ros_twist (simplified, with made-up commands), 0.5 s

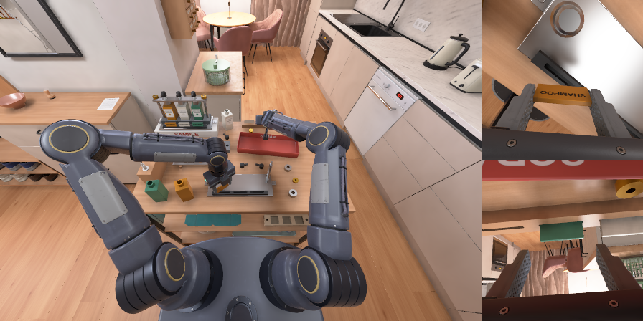R 810 -135 76, 78 0 -62, 0 100 0, 72. L 370 79 83, 0 0 -100, 59 -81 0, 59. Base. Head 0 53. Camera 49 0 684, 60 0 -80, 0 -100 0

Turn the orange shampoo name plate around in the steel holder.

right_twist: {linear: {x: 0.000, y: 0.000, z: 0.000}, angular: {x: 0.00, y: 0.00, z: 0.00}}
right_gripper: {position: 0.072}
left_twist: {linear: {x: -0.001, y: 0.000, z: 0.030}, angular: {x: 0.00, y: 0.00, z: 1.75}}
left_gripper: {position: 0.053}
cmd_vel: {linear: {x: 0.000, y: 0.000}, angular: {z: 0.000}}
head: {pan: 0.00, tilt: 0.00}
